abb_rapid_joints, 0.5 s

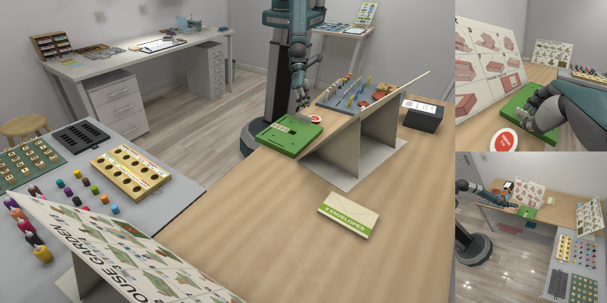R joints -36 71 73 -16 44, 647 468 892, 6 55 -83, 99 4 10, 14, tips 16 32 125, 24 61 125, 6 61 126. Torso joints 749. Base. Camera 1551 794 1357, -60 -51 -62, -63 77 -2
MoveAbsJ [-35.9,70.6,73.2,-16.4,43.5], vmax, fine, tool0;
g_MoveTo 14.1;
Set_thumb [15.5,32.4,124.6];
Set_index [24.1,61.5,124.9];
Set_middle [6.0,61.4,125.5];
Set_torso [748.6];
Set_base [0.0,0.0,0.0];

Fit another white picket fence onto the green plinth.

MoveAbsJ [-40.8,63.6,85.0,-20.1,25.7], vmax, fine, tool0;
g_MoveTo 14.4;
Set_thumb [15.5,32.5,124.6];
Set_index [24.2,61.5,124.8];
Set_middle [6.0,61.3,125.6];
